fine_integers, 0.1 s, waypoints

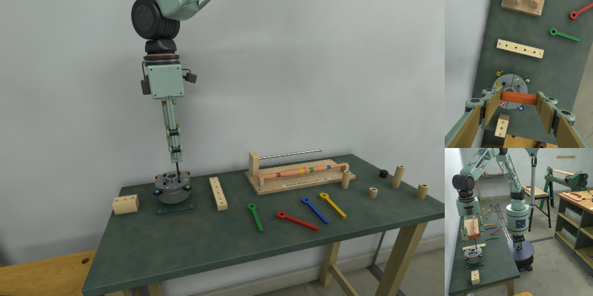R 727 -521 1068, 0 0 -100, -10 100 0, 73. Base. Camera 699 93 1325, -17 -90 -40, -98 21 -4
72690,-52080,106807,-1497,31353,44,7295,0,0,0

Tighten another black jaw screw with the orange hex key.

72690,-52080,106707,7326,30510,53,6421,-4,1,-11
